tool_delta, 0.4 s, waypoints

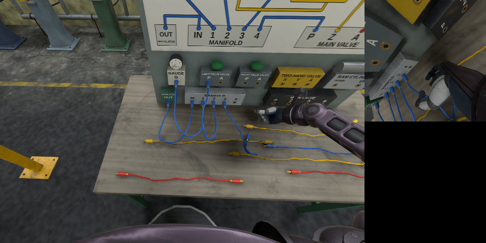R 286 520 396, -93 27 23, 35 78 52, 17, tips 14 18 90, 14 60 92, 5 36 62, -8 34 56, -18 33 50. Base. Head 2 56. Camera 1445, 0 83 56, 100 0 0

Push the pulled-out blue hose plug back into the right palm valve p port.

R506518511506524546500t500500500i500501500m501500500r500500500l500500501 B500500500
